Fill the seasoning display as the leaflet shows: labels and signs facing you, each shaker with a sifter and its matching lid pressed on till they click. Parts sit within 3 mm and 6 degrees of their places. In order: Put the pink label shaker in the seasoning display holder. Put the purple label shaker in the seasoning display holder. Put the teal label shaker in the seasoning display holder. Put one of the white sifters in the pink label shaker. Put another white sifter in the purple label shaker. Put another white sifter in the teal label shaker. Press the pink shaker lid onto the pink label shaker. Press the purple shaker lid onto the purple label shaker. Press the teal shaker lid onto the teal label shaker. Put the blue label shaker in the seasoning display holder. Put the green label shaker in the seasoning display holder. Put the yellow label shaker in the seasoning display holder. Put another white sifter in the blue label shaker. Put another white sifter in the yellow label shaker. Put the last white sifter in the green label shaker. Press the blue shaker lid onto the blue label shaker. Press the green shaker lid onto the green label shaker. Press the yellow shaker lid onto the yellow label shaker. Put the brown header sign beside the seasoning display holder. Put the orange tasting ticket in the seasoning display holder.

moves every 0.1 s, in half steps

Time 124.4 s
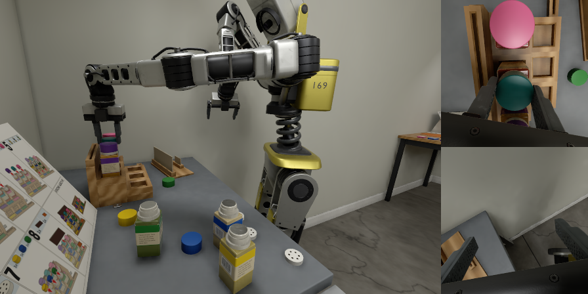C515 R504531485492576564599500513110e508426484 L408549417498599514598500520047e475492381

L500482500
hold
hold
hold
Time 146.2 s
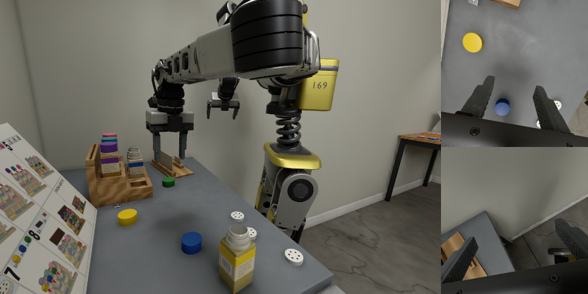C515 R504531485492576564599500513110e508426484 L470549377496600506585500553056e516488317

L573498409
L573498409496498498500
L573496411496496496500
L573496411
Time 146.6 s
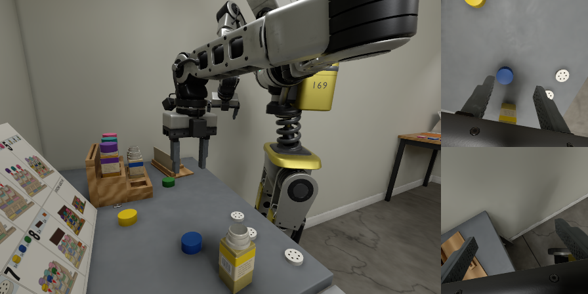C515 R504531485492576564599500513110e508426484 L486549358498600503584500555056e541482309

L571496412498496498500
L573496409498496496500e619470509
L571496414496496496500e611478517
L554498433e581482519
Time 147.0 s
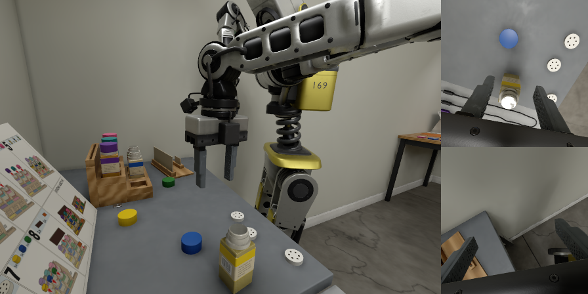C515 R504531485492576564599500513110e508426484 L501548339499600501582500557056e566476311

L537500456
L524498466
L522498469498498498500
L524498470
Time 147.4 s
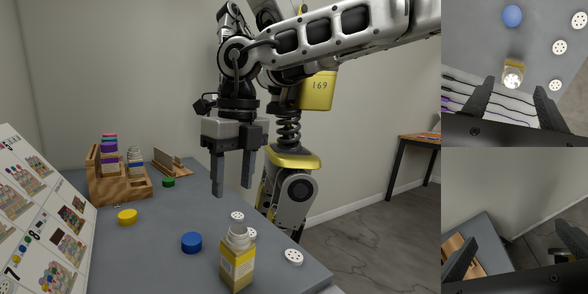C515 R504531485492576564599500513110e508426484 L507547331500600500582500558056e575473314

L522500473
L515500483
L506500494
hold
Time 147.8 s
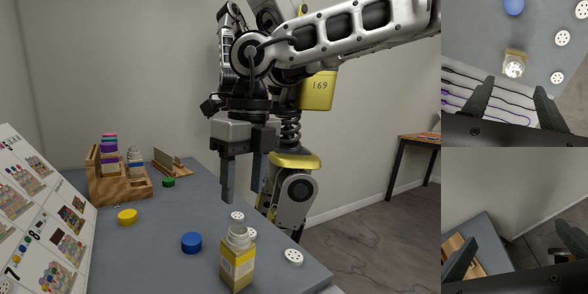C515 R504531485492576564599500513110e508426484 L511547327500600500582500558056e579471316

hold
L498534500
L496568498
L496582498500502500500e465512484
